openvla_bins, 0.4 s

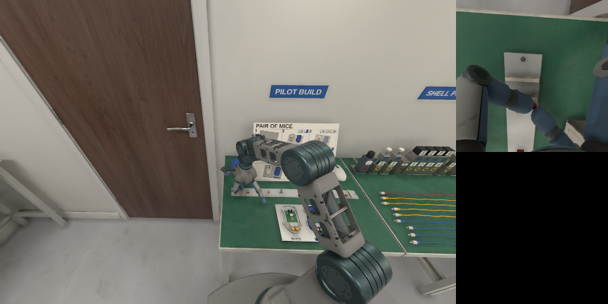R 76 180 861, 0 76 65, 68 -47 56, 4, tips 0 -11 128, 121 0 141, 0 12 128, -120 0 141. Base. Camera 706, 0 -76 -64

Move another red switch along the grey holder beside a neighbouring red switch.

128 132 132 128 128 128 2 128 128 128 128 128 128 128 128 128 128 128 128 128 128 128
